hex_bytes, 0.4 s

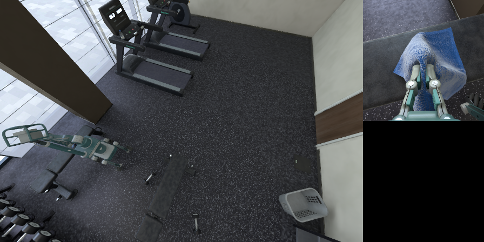R -1958 2017 633, -62 65 45, 59 0 81, 5. Base. Camera 2624, -1 89 45, 100 2 0

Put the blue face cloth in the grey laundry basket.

B1D98E4B971D83D8A0FFF800800800
